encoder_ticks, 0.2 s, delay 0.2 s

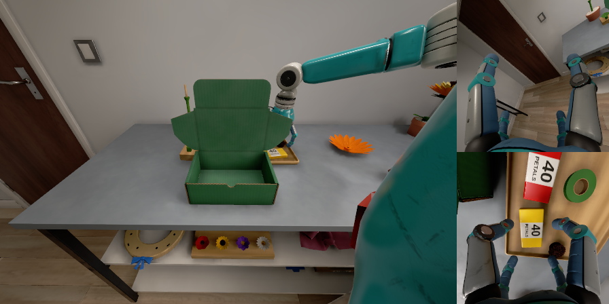R joints 14 75 -31 95 73 -72 96, 372 -529 73, 4 -1 -100, 19 -98 2, 81, tips 0 -47 123, 47 0 123, 0 47 123, -48 0 123. L joints -31 16 76 141 -68 77 -123, 201 468 369, 93 -31 -18, -30 -95 5, 126, tips 0 73 123, 73 0 123, 0 -73 123, -73 0 123. Torso joints 538. Base. Head -44 34. Camera 139 -61 351, 60 -58 -56, -69 -72 0
2207,2907,1692,3126,2876,1229,3143,81,0,-47,123,47,0,123,0,47,123,-48,0,123,1699,2233,2917,3649,1278,2925,652,126,0,73,123,73,0,123,0,-73,123,-73,0,123,538,0,0,2048,1548,2435

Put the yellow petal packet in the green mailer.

2203,2896,1687,3113,2867,1239,3136,83,0,-48,123,48,0,123,0,48,123,-48,0,123,1699,2233,2917,3649,1277,2924,652,126,0,73,123,73,0,123,0,-73,123,-73,0,123,538,0,0,2048,1549,2435
